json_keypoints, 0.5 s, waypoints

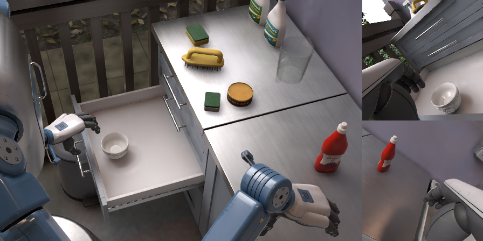R 741 -417 630, 0 0 -100, 100 0 0, 136, tips 21 -15 175, 30 148 177, 6 149 178, -18 150 173, -40 147 146. L 284 341 163, 36 21 -91, -76 -50 -42, 90, tips 21 -11 177, 30 -122 178, 6 -123 178, -18 -131 172, -39 -125 155. Camera 268 -925 1748, 20 62 -76, 96 -26 4
{"right": {"points": [741.0, -416.6, 750.4, 662.6, -416.6, 630.6, 818.9, -416.5, 630.3], "thumb": [21.2, -15.5, 175.3], "index": [29.9, 148.4, 177.0], "middle": [5.6, 149.1, 178.0], "ring": [-17.8, 149.7, 172.7], "little": [-39.9, 147.0, 145.9]}, "left": {"points": [240.8, 315.9, 272.2, 242.6, 314.0, 140.2, 326.3, 368.6, 186.5], "thumb": [21.1, -11.0, 176.7], "index": [30.0, -122.4, 178.1], "middle": [6.1, -122.5, 177.8], "ring": [-18.0, -130.5, 172.4], "little": [-38.9, -124.8, 155.0]}}

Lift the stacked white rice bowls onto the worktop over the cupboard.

{"right": {"points": [740.7, -416.7, 750.7, 662.5, -416.7, 630.8, 818.8, -416.6, 630.6]}, "left": {"points": [358.7, 351.9, 265.0, 321.4, 310.8, 134.7, 423.9, 418.2, 158.2], "thumb": [21.1, 11.0, 176.7], "index": [30.1, -143.4, 178.2], "middle": [6.0, -144.1, 177.9], "ring": [-18.1, -148.7, 172.5], "little": [-39.5, -142.4, 148.4]}}
